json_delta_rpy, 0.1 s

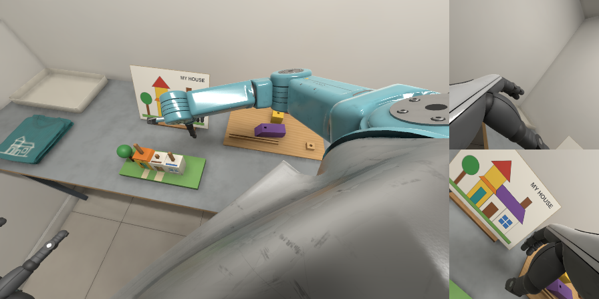R 480 -210 150, -5 -4 -100, 69 -73 0, 60, tips 15 10 124, 21 86 126, 4 85 125. L 366 231 277, 68 -73 -1, -71 -66 -25, 96, tips 15 12 123, 21 -106 124, 4 -106 125. Base. Head -38 58. Camera 99 -43 642, 42 -33 -85, -62 -79 0

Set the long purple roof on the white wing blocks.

{"right": {"position": {"x": -9.1, "y": -19.9, "z": -4.7}, "rotation": {"roll": -1.3, "pitch": 1.0, "yaw": 0.4}, "grip": 0.65}}
